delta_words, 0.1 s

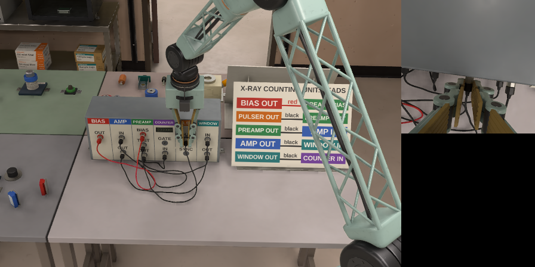R -32 961 1299, 1 100 10, 100 -1 -1, 13. Camera 1087, 1 58 81, 100 -2 0

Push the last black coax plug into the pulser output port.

R left 1 down 1 away 18 tipaway 1 close 13
